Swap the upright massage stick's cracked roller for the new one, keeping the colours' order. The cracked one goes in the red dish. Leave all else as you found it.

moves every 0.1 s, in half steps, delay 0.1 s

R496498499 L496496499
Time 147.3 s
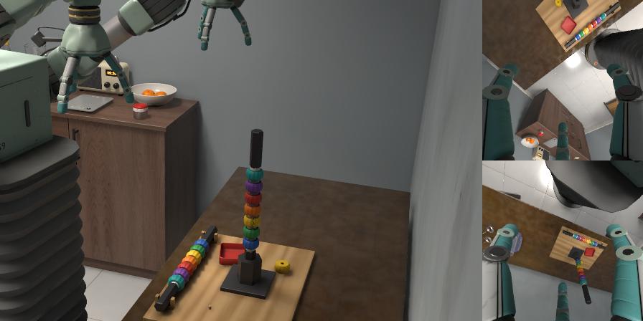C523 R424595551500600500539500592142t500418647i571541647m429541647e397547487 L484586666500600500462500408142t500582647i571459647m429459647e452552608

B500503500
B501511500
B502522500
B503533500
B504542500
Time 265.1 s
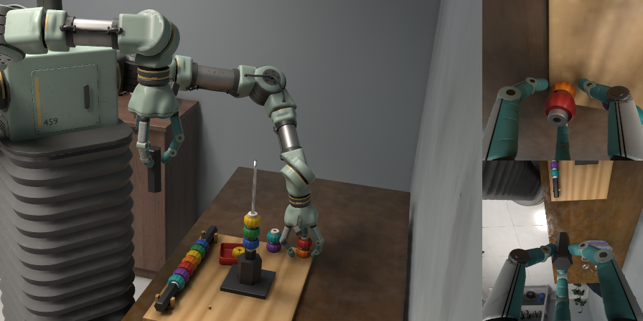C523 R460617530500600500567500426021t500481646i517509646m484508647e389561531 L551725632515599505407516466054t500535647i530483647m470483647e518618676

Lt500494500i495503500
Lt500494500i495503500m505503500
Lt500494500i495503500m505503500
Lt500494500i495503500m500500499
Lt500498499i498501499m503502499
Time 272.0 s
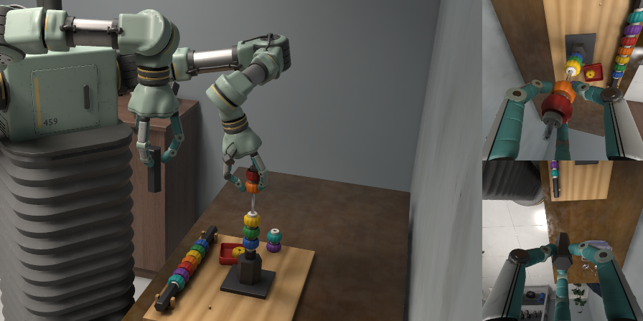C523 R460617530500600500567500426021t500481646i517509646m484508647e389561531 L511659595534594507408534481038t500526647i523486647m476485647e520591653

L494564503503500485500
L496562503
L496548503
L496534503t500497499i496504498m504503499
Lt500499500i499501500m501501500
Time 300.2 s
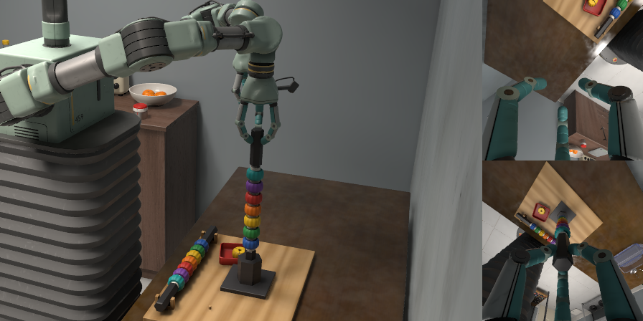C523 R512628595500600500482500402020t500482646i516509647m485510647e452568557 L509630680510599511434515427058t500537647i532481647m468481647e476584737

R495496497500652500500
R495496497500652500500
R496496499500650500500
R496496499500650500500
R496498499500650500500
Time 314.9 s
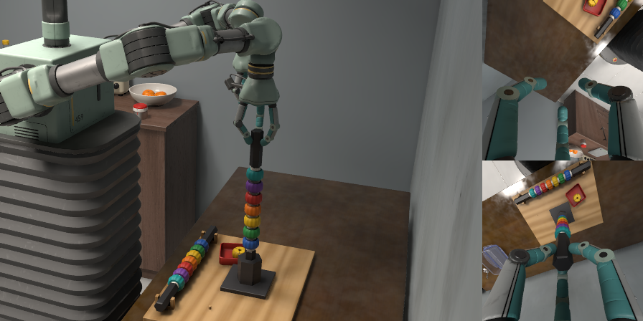C523 R512629595500600500593500537024t500480647i518510647m483510647e453571555 L509630680510599511434515427058t500537647i532481647m468481647e476584737

Rt500494500i505503500m494504500
hold
hold
Ri501501500
hold
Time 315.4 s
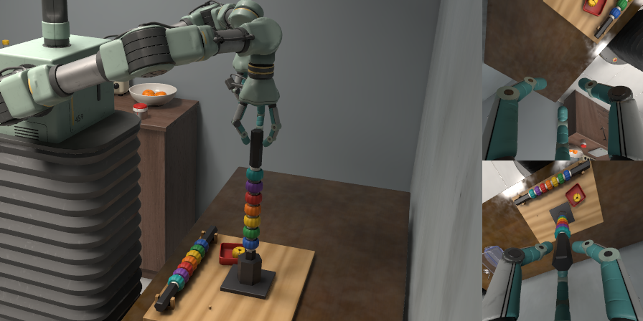C523 R512629595500600500593500536038t500473647i523513647m477514647e453571555 L509630680510599511434515427058t500537647i532481647m468481647e476584737

hold
R496496499500450500500
R496496499500400500500
R496498499500362498500
R496498499500352498500
R496498499500348500500
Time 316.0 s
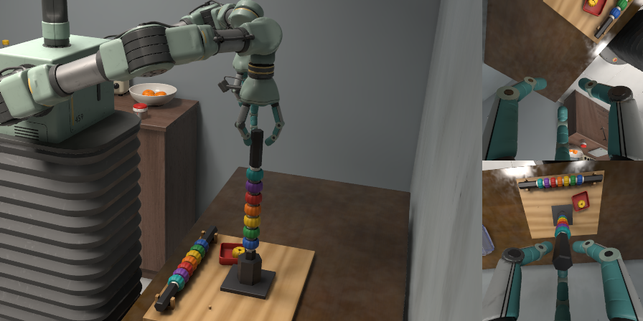C523 R512629595500600500569500572038t500473647i523513647m476514647e453570555 L509630680510599511434515427058t500537647i532481647m468481647e476584737

R496498499500346500500
R496498499498346500500
R496498499500346498500
R496498499500346498500
R496498499500346500500
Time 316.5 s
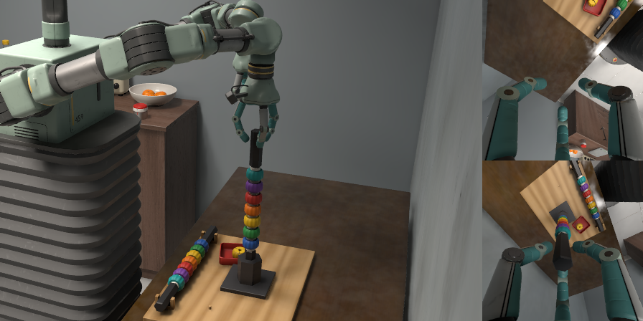C523 R512629595500600500466500594038t500473647i523513647m476514647e452570556 L509630680510599511434515427058t500537647i532481647m468481647e476584737

R495498497498348500500
R496496499498348500500
R496496499500346498500
R496498499500346500500
R495498497500346500500
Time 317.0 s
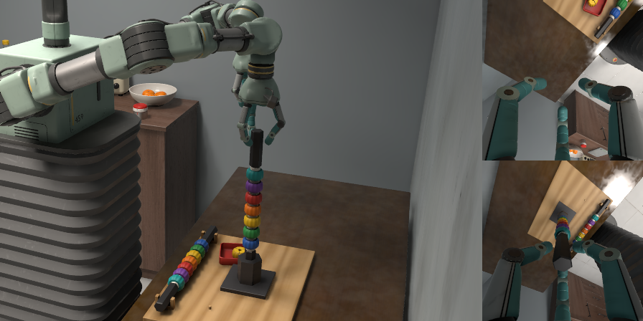C523 R512629595500600500401500511038t500473647i523513647m476514647e452569556 L509630680510599511434515427058t500537647i532481647m468481647e476584737

R495498497500346500500
R496498499500346498500
R496498499500346498500
R496498499500346500500
R496496499500346500500
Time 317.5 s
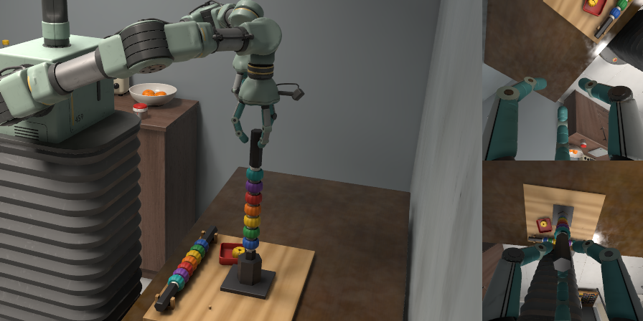C523 R512629595501600500446500416038t500473647i523513647m476514647e452569556 L509630680510599511434515427058t500537647i532481647m468481647e476584737

R496496499500348500500
R496496499500348500500t500505500i496498500m505497499
R496498499500346500500i495498500
R496498499500354500500t500506500i495498500m505497500
R498498498500396498500t500506500i495497500m504497500
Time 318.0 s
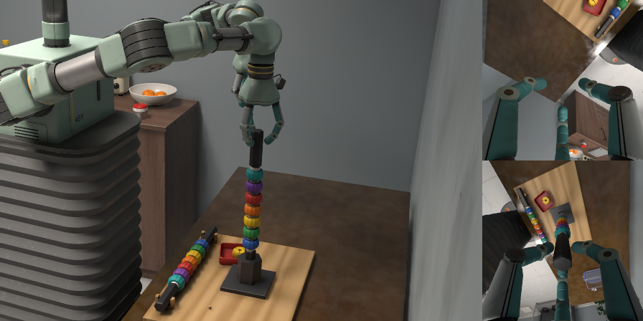C523 R512629595500600500552500414032t500477647i521512647m479512647e452568556 L509630680510599511434515427058t500537647i532481647m468481647e476584737

R498498498500444498500t500505500i495497500m504497500
Rt500506500i495497500m505497500
Rt500502499i499499499m502499499
Rt500508496i491494495m510495495
Rt500514493i483490490m518490490
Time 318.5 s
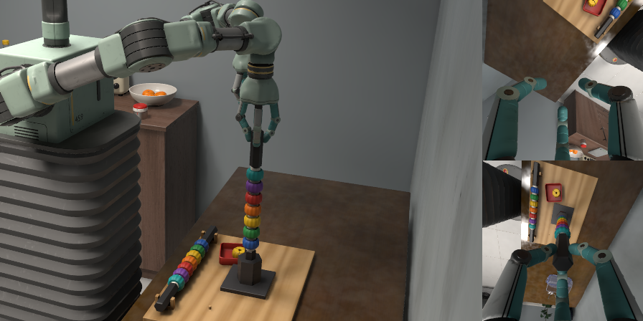C523 R512628595501600500584500447023t500481648i517510648m482510648e452568556 L509630680510599511434515427058t500537647i532481647m468481647e476584737

R496498499500500500500t500519490i478487486m522488486
Rt500518491i479487487
R496496499500520500500
R496496499500556500500m521488487
R496496499500588500500
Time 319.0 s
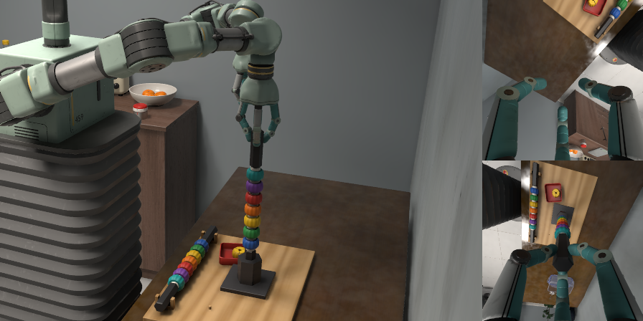C523 R512629595500600500581500442020t500483646i516509646m484509646e452568556 L509630680510599511434515427058t500537647i532481647m468481647e476584737

R496496499500606500500
R496496499500612500500
R496496499500614500500
R495496497502616500500
R495496497502616500500
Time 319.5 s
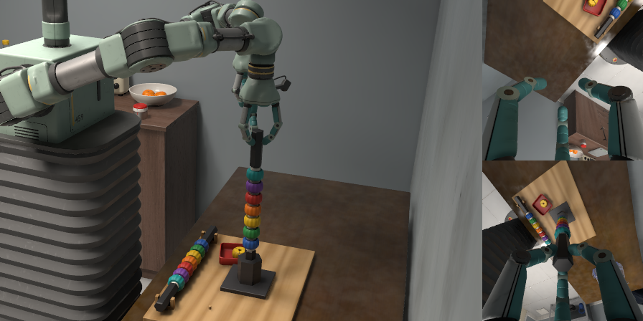C523 R512629595500600500519500402020t500483646i516509646m484509646e452568557 L509630680510599511434515427058t500537647i532481647m468481647e476584737

R495496497502616500500
R496496499500614500500
R496496499500614500500
R496496499500616500500
R496496499500616500500
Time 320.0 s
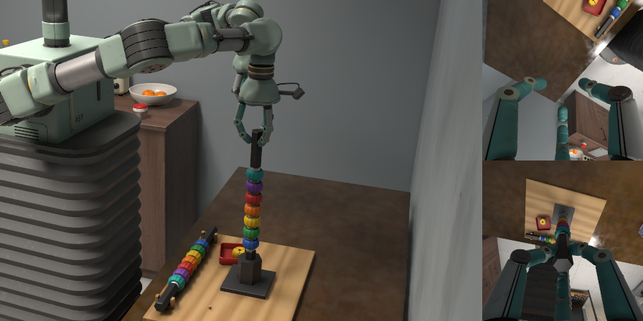C523 R512629595500600500440500420020t500483646i516509646m484509646e452569556 L509630680510599511434515427058t500537647i532481647m468481647e476584737

R494496499500616500500
R494496499500614500500
R494496499500614500500
R496496499502614500500
R496496499502616500500
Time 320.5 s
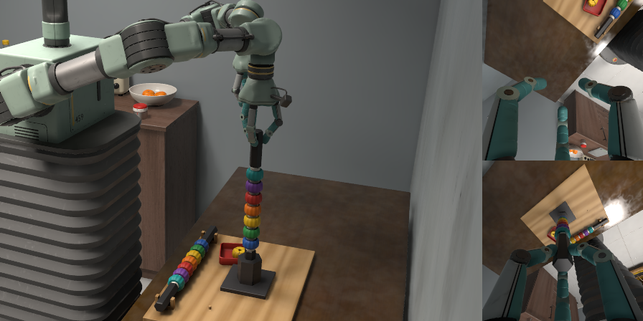C523 R512629595500600500400500491020t500483646i516509646m484509646e452569556 L509630680510599511434515427058t500537647i532481647m468481647e476584737

R496496499500616500500
R496496499500616500500
R496496499500616500500
R496496499500614500500i479488487m520487487
R496496499502614500500
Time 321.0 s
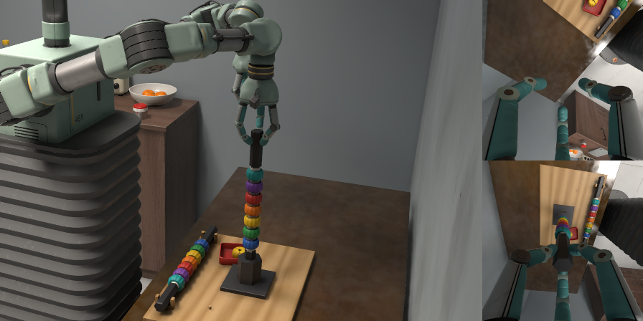C523 R512629595500600500427500569020t500483646i516509646m484509646e452569556 L509630680510599511434515427058t500537647i532481647m468481647e476584737

R496496499502614500500
R496496499500616500500e504512501
R496496499500616500500
R496496499500616500500i478490487m518486488
R496496499502616500500
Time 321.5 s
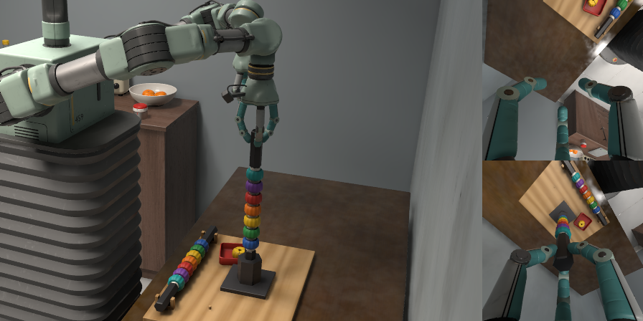C523 R512629595500600500501500600020t500482646i518507646m486511646e452570556 L509630680510599511434515427058t500537647i532481647m468481647e476584737

R494496499500602500500i475493487m515483489
R494496499500496500500
Ri471498486m510479489
Ri470499486m508478490
hold
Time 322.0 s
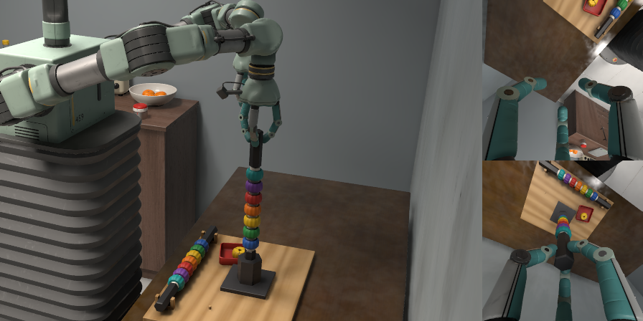C523 R512629595500600500527500596020t500482646i519506646m488512646e453570556 L509630680510599511434515427058t500537647i532481647m468481647e476584737

Rt501517491m512480488
R496498499t501516492i476493488m514484489
Rt500507497i489497496m506493496
Rt500499500i501500500m500500501
Rt500498500i501501500m498501500
Rt500497500i502502500m497501500
Rt500497500i503503500m497501500
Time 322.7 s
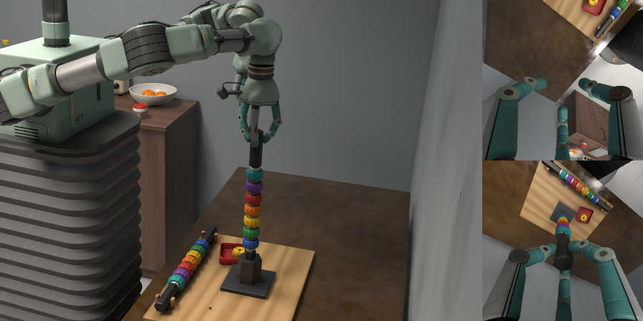C523 R512629595500600500524500597025t500480647i520507647m485513647e453570556 L509630680510599511434515427058t500537647i532481647m468481647e476584737

Rt500492500i506505500m492503500
Ri504505500m492502500
Ri502504500m494501500
Rt500499500
Rt500499500i501502500m498500500
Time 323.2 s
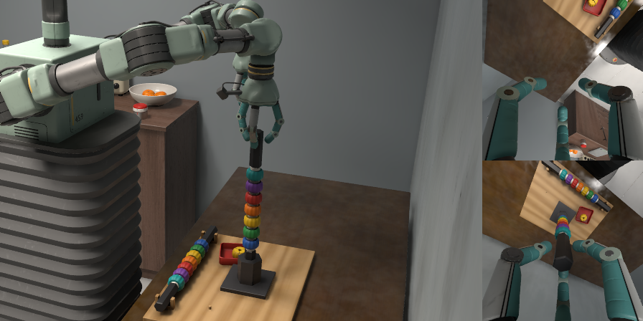C523 R512629595500600500524500597040t500472647i525513647m477515646e453570556 L509630680510599511434515427058t500537647i532481647m468481647e476584737

R496486499t500491500i508506500m491504500
R496470499t500485500i513508500m486507500
R496442499i511507500m488506500
R496420499
R484412501
R470418501
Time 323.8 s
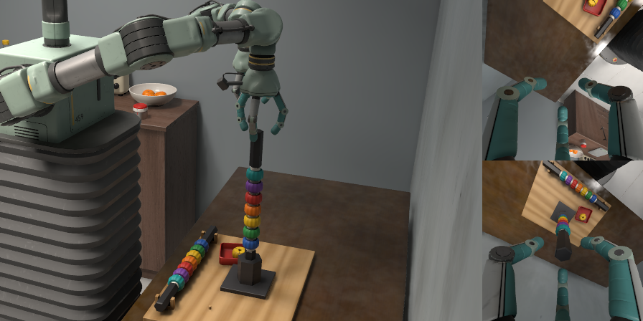C523 R512622595500600500524500597068t500458647i536521647m464521647e451566558 L509630680510599511434515427058t500537647i532481647m468481647e476584737

R444436504
R420456506
R400474510
R392482511
R404488509
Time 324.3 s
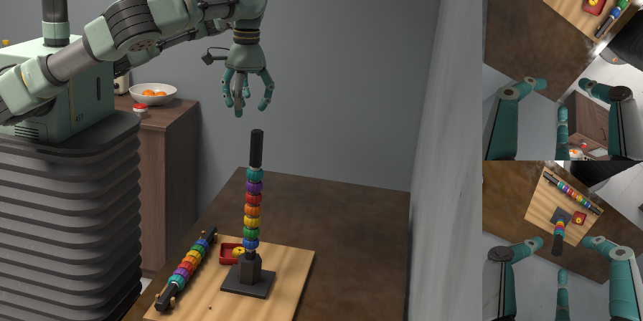C523 R503610596500600500524500597070t500457647i537521647m463521646e444557553 L509630680510599511434515427058t500537647i532481647m468481647e476584737

R426490507
R454494504
R476496502
hold
hold
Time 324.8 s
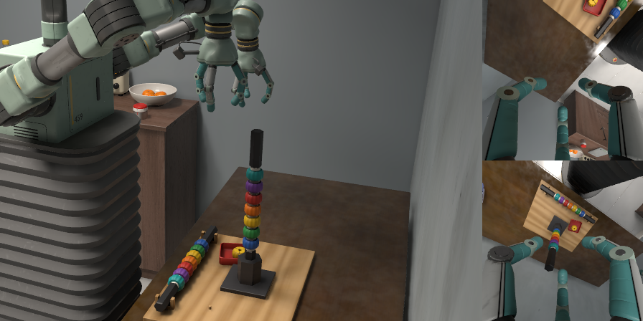C523 R487608598500600500524500597070t500457647i537521647m463521646e439554546 L509630680510599511434515427058t500537647i532481647m468481647e476584737

hold
hold
hold
hold
hold
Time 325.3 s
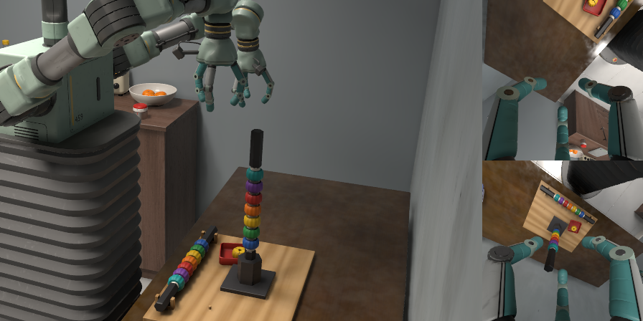C523 R487608598500600500524500597070t500457647i537521647m463521646e439554546 L509630680510599511434515427058t500537647i532481647m468481647e476584737

hold
hold
hold
hold
hold
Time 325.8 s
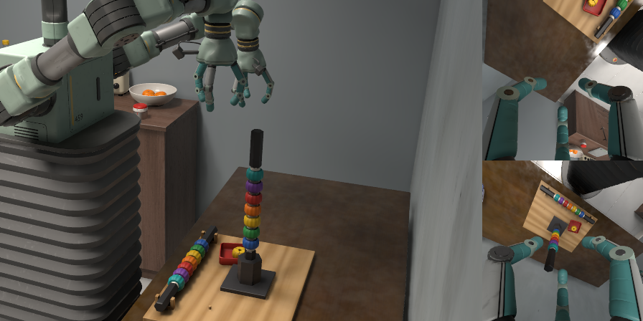C523 R487608598500600500524500597070t500457647i537521647m463521646e439554546 L509630680510599511434515427058t500537647i532481647m468481647e476584737

done
